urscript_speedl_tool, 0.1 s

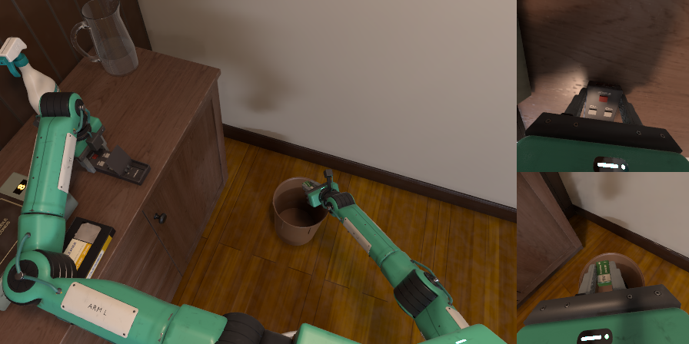R 204 1195 672, -37 62 69, 88 1 47, 25. L -433 841 554, 2 100 0, 33 -1 94, 59. Camera 1639, 1 85 52, 100 -1 0

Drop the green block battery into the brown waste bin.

speedl(in_tool([0.000, 0.000, 0.000, 0.00, 0.00, 0.00]), a=5) # right
rq_move(255) # right
speedl(in_tool([0.001, 0.000, 0.005, 0.00, 0.00, 0.00]), a=5) # left
rq_move(142) # left
